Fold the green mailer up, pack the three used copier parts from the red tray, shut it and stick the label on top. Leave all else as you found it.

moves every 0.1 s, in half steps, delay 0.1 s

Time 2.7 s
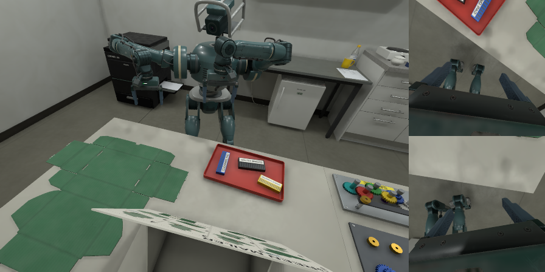C539 R441617455499600501400499492110e396566515 L524596429500600499400500493110e589553463

hold
R500496500 L500496500
R500484500e500484500 L500484500e500484500
R500470500e500468500 L500470500e500468500
R500456500e500456500 L500456500e500458500
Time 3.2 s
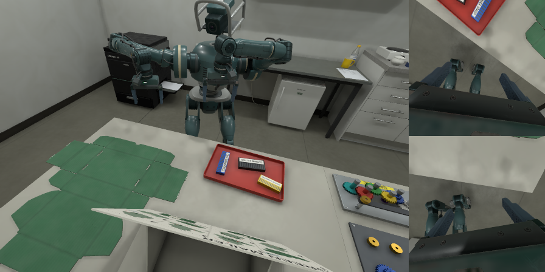C539 R441613455499600501400499492110e396563515 L524591429500600499400500493110e589549463

R500448500e501452502 L500448500e498454501
R500448500e501452502 L500448500e498454501
R500454500e500456500 L500454500e500456500
R500458500e500456500 L500458500e500456500
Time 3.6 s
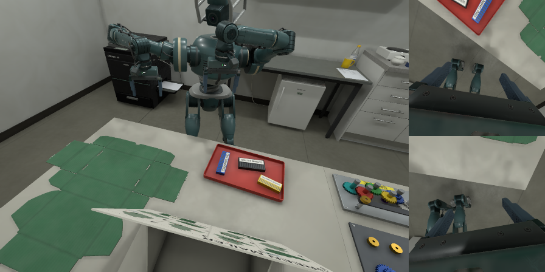C539 R441602455499600501400499492110e397553515 L524580429500600499400500493110e589540463

R500460500e500458500 L500460500e500456500
R500458500e500458500 L500458500e500458500
R500458500e500458500 L500456500e500458500
R500458500e500458500 L500458500e500458500
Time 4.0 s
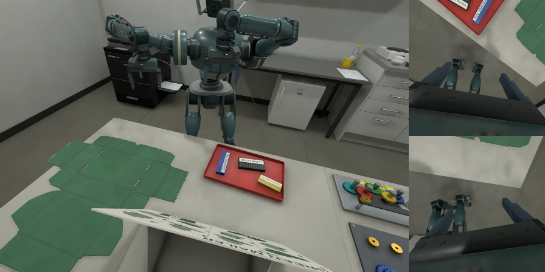C539 R441593455499600501400499492110e397544515 L524571429500600499400500493110e589531463

R500462500e500460500 L500462500e502460499
R500472500e497466499 L500472500e503464498
hold
R500498500
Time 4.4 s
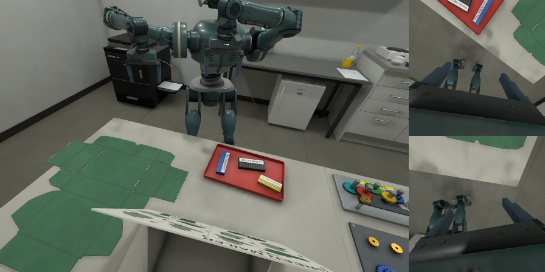C539 R441588455499600501400499492110e396537515 L524566429500600499400500493110e589524463

hold
hold
hold
hold
B501497497
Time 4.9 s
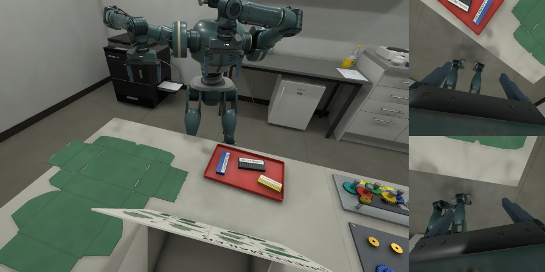C539 R441588455499600501400499492110e396537515 L524567429500600499400500493110e589524463

B503492491
B505486483
B507480476
B509474470
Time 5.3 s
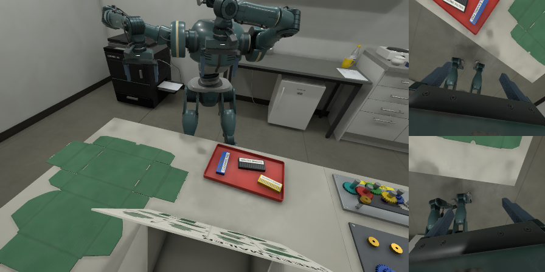C539 R432588457499600501400499497110e390537519 L514567427500600499400500497110e581524458

B510470466
B511466462
B512464459
B512463457
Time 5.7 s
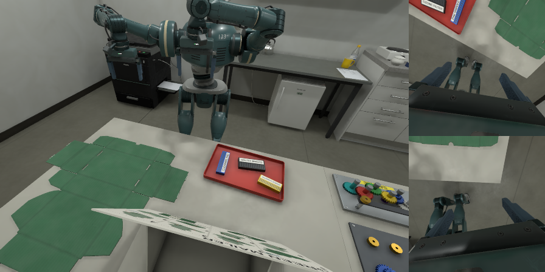C539 R413588461499600501400499506110e375537528 L492567424500600499400500507110e558524447

B512464458
B511465460
B510468462
B509471466
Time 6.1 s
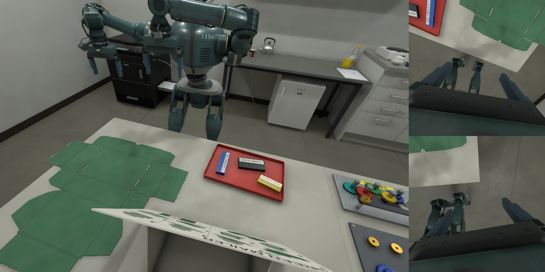C539 R387589471500600501402499520110e360537541 L460567423500600500402500520110e532524439

B508475471
B507480478
B505487484
B503493491
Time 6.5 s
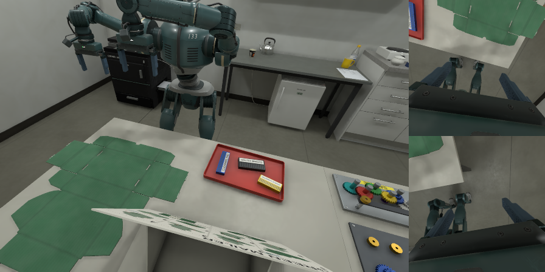C539 R374589478500600501404500526110e352537549 L443567425500600500404500527110e516524435

hold
hold
hold
hold
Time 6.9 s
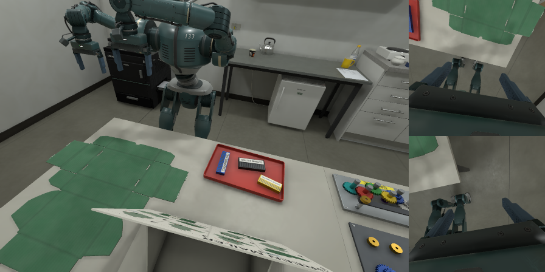C539 R373588478500600501404499527110e352537550 L442566425500600500404500527110e515524435

hold
hold
R498500497
R492500491496500501500
R484500484490502499500
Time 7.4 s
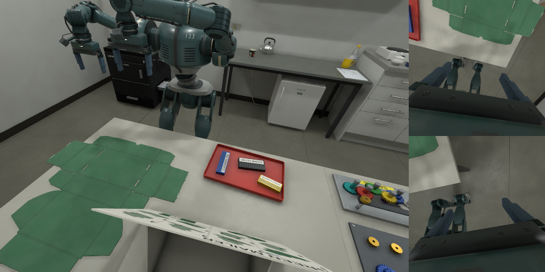C539 R373588478499600501404499527110e352537550 L442566425500600500404500527110e515524435

R476502475487504499500e489538502
R468502466483504500500e489546498
R462504458480504499500e489552498
R455506451477506501500e488566493
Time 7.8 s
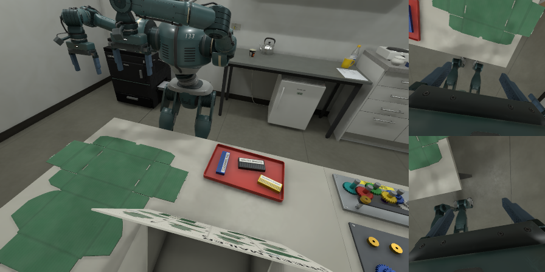C539 R366589471500599488404504529110e350547550 L442567425500600500404500527110e515524435

R449508445474508501500e489572488
R444512441474508501500e490582485
R443514437472508502500e495588472
R444520431474510501500e500592464
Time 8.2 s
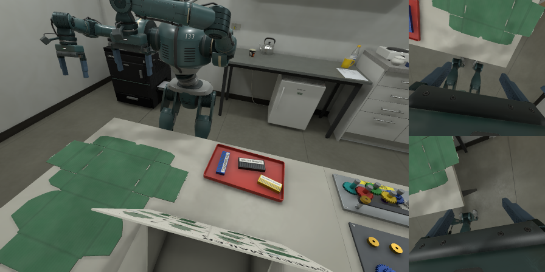C539 R354591459498595469406509533110e348564546 L442566425500600499404500527110e515524435

R448526426475510502500e505592451
R452530421478510503500e511590444
R461536418479508502500e519588434
R472538412482508502500e526584427
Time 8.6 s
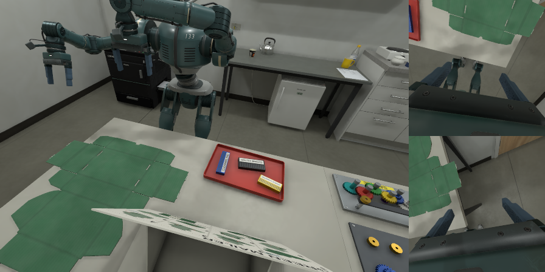C539 R345597445496590456408514537110e350583535 L442567425500600499404500527110e515524435

R483540407484506506500e532576418
R498538405487504506500e540568413
R512536403492502506500e547558408
R525532404493500507500e551548408
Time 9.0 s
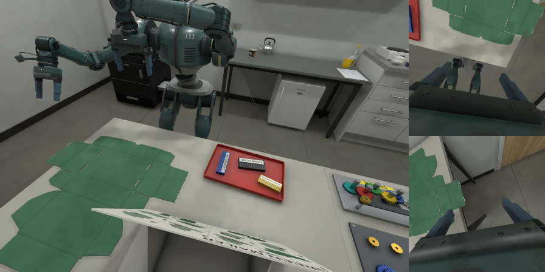C539 R342605426492585448409515539110e358597516 L442566425500600499404500528110e515524435

R536526406496498508500e553538411
R545518409497496509500e556526414
R553512414498494511500e558518418
R556506419498494511500e556510426
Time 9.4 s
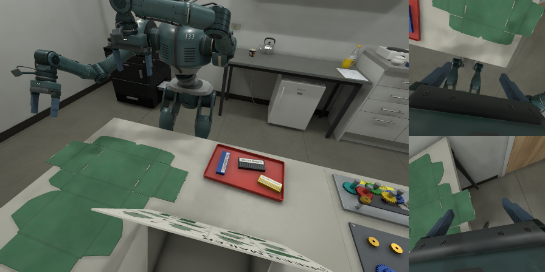C539 R352611404488583445407510536110e370603498 L442566425500600499404500527110e515524435

R556500429498494511500e553504435
R554494440499494510500e549500443
R550494449498494508500e544498454
R543494459500494507500e536496464
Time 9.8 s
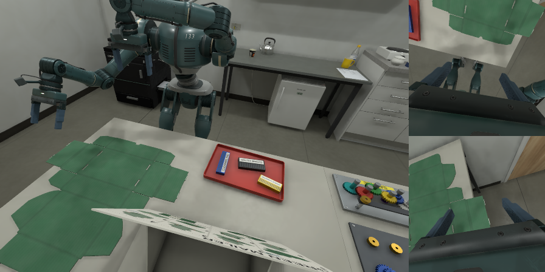C539 R362610391485582445405504532110e380603485 L442567425500600499404500527110e515524435

R533492470500496507500e527496472
R523494480501496504500e519498482
R514496488499498503500
hold
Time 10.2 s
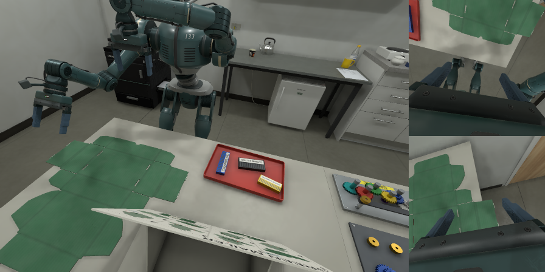C539 R368609385483581444404500529110e384602480 L442566425500600500404500527110e515524435

hold
hold
hold
L497502502501498502500
L491504504504496507500
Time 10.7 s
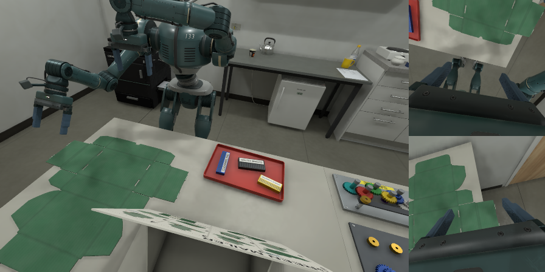C539 R368609385483581444404500529110e384602481 L441567425499600500404499527110e515524435

L483504507509494510500
L475506512514490514500e504508495
L465506516519486521500e506510494
L457506519525482527500e508516490
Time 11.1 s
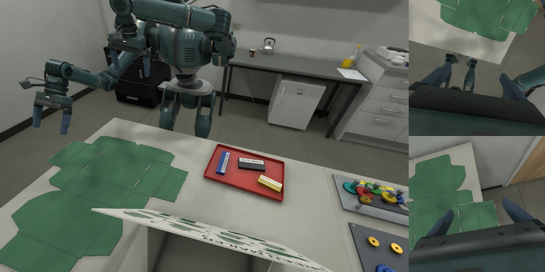C539 R368609385483581444404500529110e384602481 L437568428488599509403487520110e516526433

L450502519530478530500e508522487
L443494519534474533500e510524486
L437486518541468535500e512528485
L434476513547462538500e513532484
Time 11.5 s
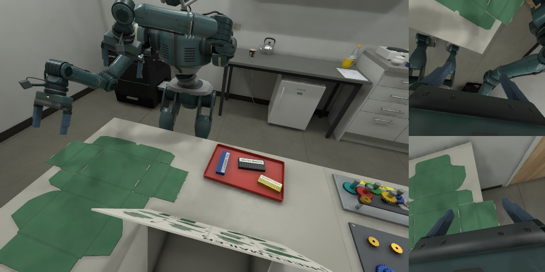C539 R368609385483581444404500529110e384602481 L425567432463588528407462495110e517531431

L433466504553458539500e516534484
L433454490560452539500e516536484
L435446471567446539500e519538485
L442440450572442538500e520544484
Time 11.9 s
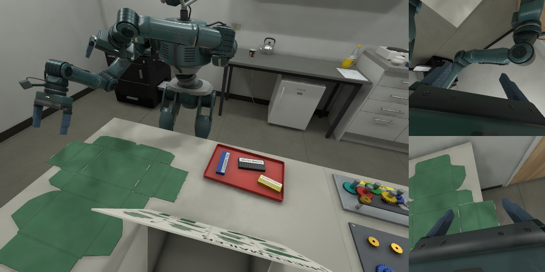C539 R368609385483581444404500529110e384602481 L411558430429557542430452447110e520538427

L452438426578440537500e522548485
L466442400585436537500e523548487
L483452374589434536500e527552489
L502470352593432534500e528554491
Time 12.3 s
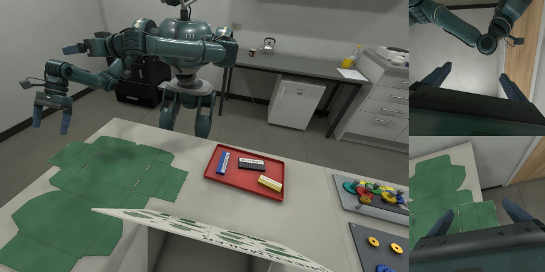C539 R368609385483581444404500529110e384603481 L403545407402508519481496402110e525548425

L522492333596430532500e523554492
L544520321599428529500e525554495
L567552317602428530500e525552495
L584574330604430533500
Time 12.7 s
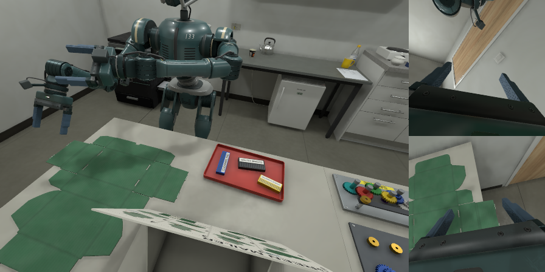C539 R368609385483581444404500529110e384602481 L414551369406492466521565427110e530559423

L588574361608434538500
L577550403603444546500e516530502
L564528438593454553500e510518501
L557522456586458556500e508518502
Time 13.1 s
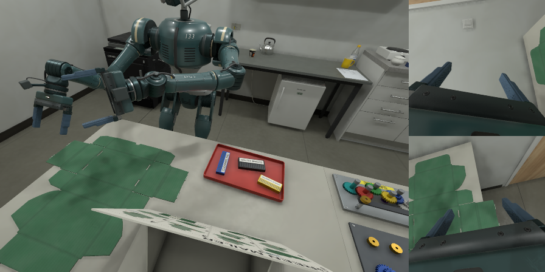C539 R368609385483581444404500529110e384603481 L428560351425501434510599490110e534566424

L558530464582458558500e507522503
L564542466578456556500e506518501
L575564471579452553500e514518503
L584586477581448549500e515526504
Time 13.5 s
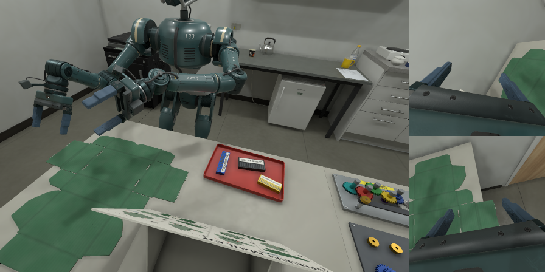C539 R368609385483581444404500529110e384602481 L444571343448523418459578548110e536571424

L588598487580446543500e515526504
L585602501575446536500e516524506
L578594515567448532500e516522506
L567584525558452526500e516518506
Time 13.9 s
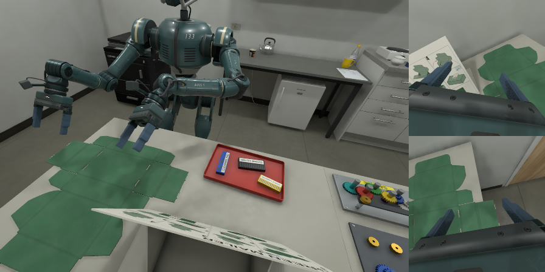C539 R368609385483581444404500529110e384602481 L461592343468555423423533555110e539576425

L561574529552456520500e513516505
L553564529546460518500e509514503
L542552530538466513500
L533542528531472510500
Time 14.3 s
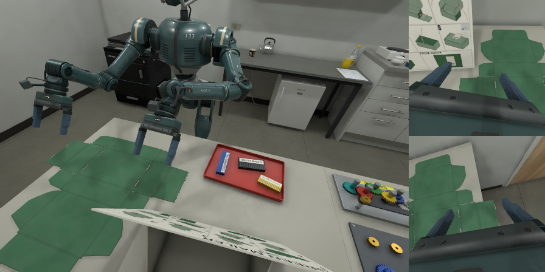C539 R368609385483581444404500529110e384603481 L471604349478573435409509540110e542580426

L528532524524478508500
L521522517518484505500
L512512511511492502500
L503506505504496499500
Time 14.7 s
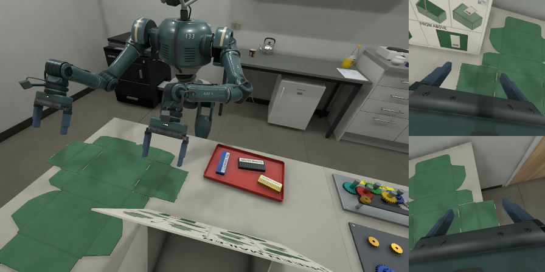C539 R368609385483581444404500529110e384602481 L475609353482581444404500529110e543581427

hold
hold
hold
R494524484500500500460 L496522483500502500460
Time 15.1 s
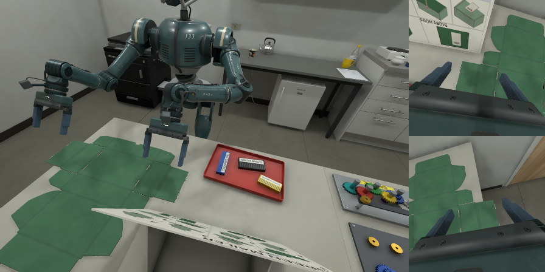C539 R368609385483581444404500529110e384602481 L475609352483581443404500529110e543581427

R488548472500500500460 L490544468500502500460
R487560466500500500460 L488556460500500500460
R487556466500500500460 L488552460500500500460
R487556466500500500460 L489552462500502500460
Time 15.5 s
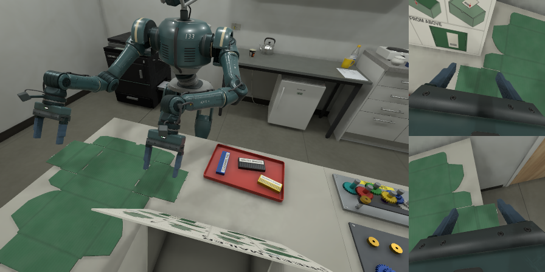C539 R365621378483581444404500529076e387602479 L473621344483581444404500530077e536583427

R487556466498500501460 L489552462500502500460
R487558466498502501460 L489552462498500501460
R488556467499502498460 L489550462498500501460
R490552471500500500460 L490548468500500500460
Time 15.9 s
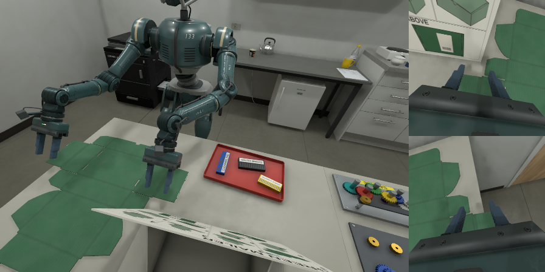C539 R362632372482581444405500530045e390599474 L471631337482581444405500530046e525584428

R493548478500500500460 L492542474500500500460
R495538489500500500464 L495534486498500501463
R498530497 L499528496
R500524500 L502524499
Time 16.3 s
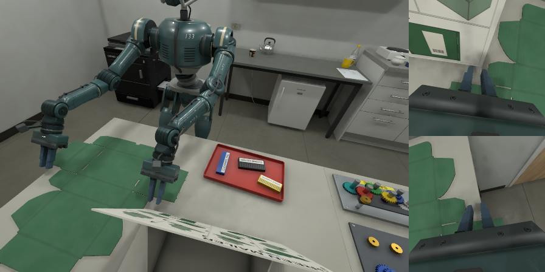C539 R361641369483581444405500530009e392597471 L470639333482581444405500530010e515583429

R501524502 L501522502
R501522502 L501522502
R501520502 L501522502
R501516502
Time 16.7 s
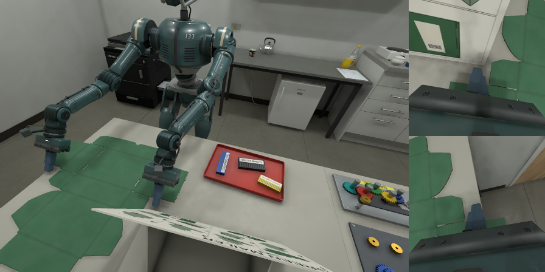C539 R361644369482580443405500530000e393597472 L470643334482581444405500530000e511583431

L500508500
hold
R501516502502500499500
hold
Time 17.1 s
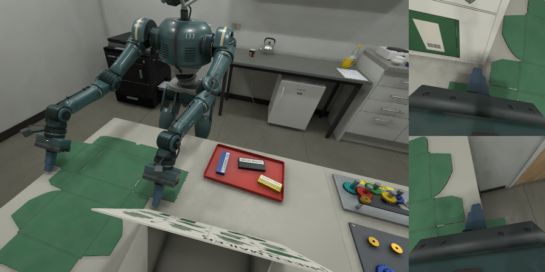C539 R361644369482580443405500530000e393598472 L470643334482581444405500530000e511583431

hold
R503514519 L503508508
R506512542503502498500 L506510520
R514512568503506498500 L512512540502504499500e588538494
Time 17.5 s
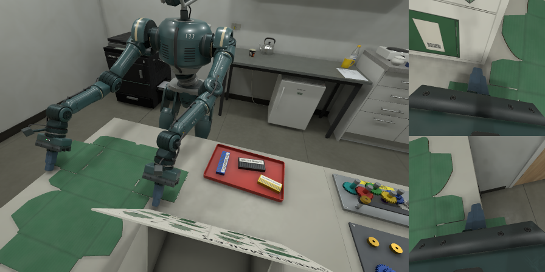C539 R362644373482580442405501531000e391603476 L470643336482580443405500531000e517586430

R521512585503508498500 L515512555503506498500e592534501
R524512590504508499500 L517514561504508499500e588530506
R526512589504508499500 L518514563504508499500
R526512589504510499500 L520516561506508498500
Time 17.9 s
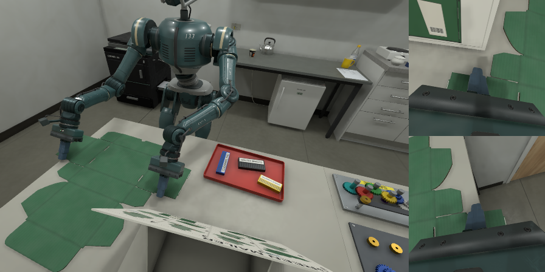C539 R367644388479580443406500535000e389616492 L473643345478579443406500535000e535592431

R526512589503510498500 L518516563506508498500
R526512589503508498500 L518516563508510497500
R528512588503508498500 L519516564506510498500
R528512588506510498500 L520516566505508497500
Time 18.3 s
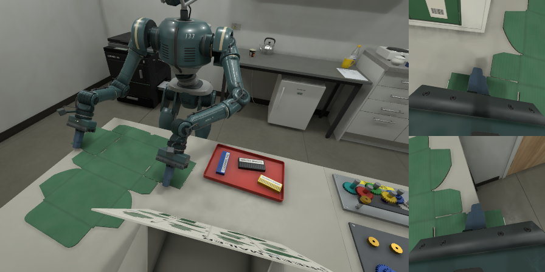C539 R373644407475579444409501542000e389624507 L476642357474579445409500542000e548596433

R527512590506510498500 L520516566507508496500
R527512590506508498500 L519516567508508497500
R527512590508508497500e503516568 L519516564508508497500
R529512589508510497500e503512568 L519516564508510497500
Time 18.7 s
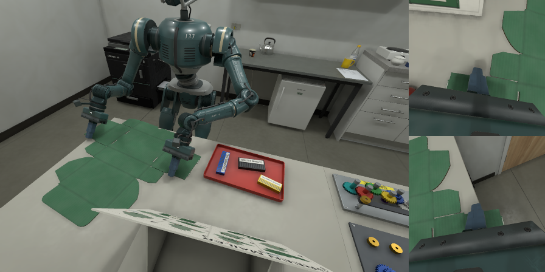C539 R378644422472579445411501546000e390629521 L479642367472579446411500546000e557597437

R527512583507510496500 L518516563508508497500
R518512555 L513516544506506498500
hold
R501512509504500499500
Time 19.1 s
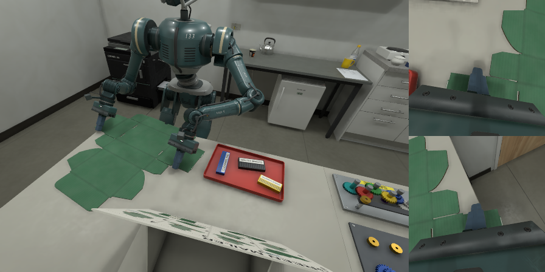C539 R381644432471580447413501550000e391630530 L481642375469579447413500550000e563598440

hold
hold
R497472499504500495540 L501476509502502496540e504484492
R492436491501498487540 L499442513497506495540e511470488
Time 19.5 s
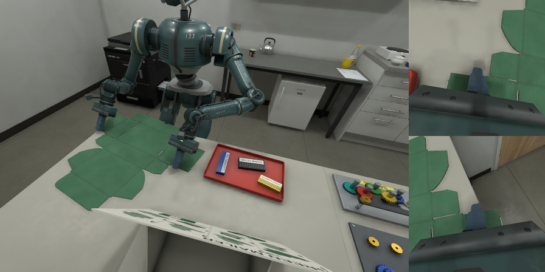C539 R381643432472580448413502549000e391630529 L481641376470580448414500551001e563597439

R487430480494492480540 L497434517484514494540
R487458477490488471540 L501466531476520492535
R484476477488488467540 L501486538471522493500
R485482478488488467533 L502492539471522493500
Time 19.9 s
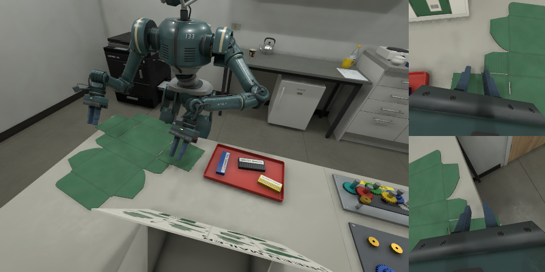C539 R378632427494580440412525541041e387628524 L481631382466571439422515561041e569594441

R485482478488488467500 L501494540471522493500
R487484477487490466500 L502494542471522493500
R485484478487490466500 L501492540471522493500
R485482478487488466500 L501492540471522493500
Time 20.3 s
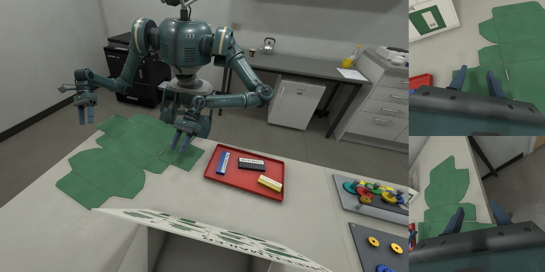C539 R375628423519572433419549531060e386626522 L481630391459559431434533567045e576595445

R485482478486488468500 L501494540472522495500
R487482480486488468500 L499494542472522495500
R487482480488488467500 L499492542469522494500
R485480478487488466500 L502492542469522494500
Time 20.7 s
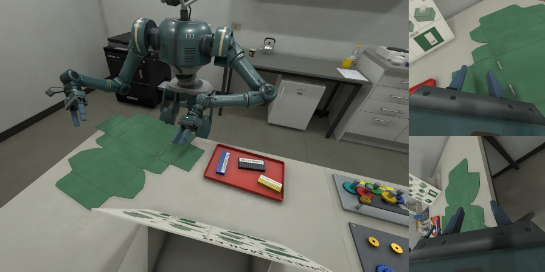C539 R372624419538560429429568519060e385625516 L481628399451547427445549568045e581596451

R485480478488490467500 L500492543471522493500
R485480481488490467500 L500492543471522493500
R483480482488488467500 L500492543471522493500
R485480481488488467500 L500492543471522493500
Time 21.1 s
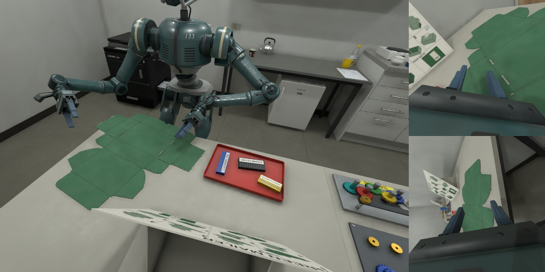C539 R369620415557541429447585507060e383622509 L481626409441535427459566563045e587596457

R484478480488488467500 L500492543469522494500
R482478481488488467500 L499490544469522494500e521492520
R482478481487488466500 L499490544471522493500
R482478481488490467500 L499490544471522493500
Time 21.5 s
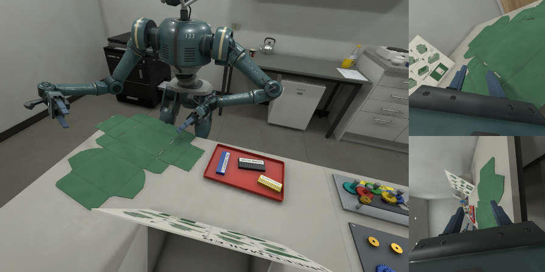C539 R365615411570518431470595494060e381615500 L481624418432522431473581553045e591595461

R482478481488490467500 L500492546472522495500
R482478483487490470500 L501492548471522496500
R489488491492494481500 L500492546469522494500
L500492546471522493500
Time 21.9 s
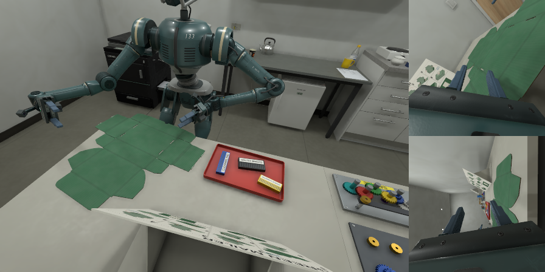C539 R362610408576497436490598484060e377607492 L481623429421511440486592535045e595593466

R500502500 L501492548471524493500
L499492549469524494500
L499494549469522494500
L499494549469522494500
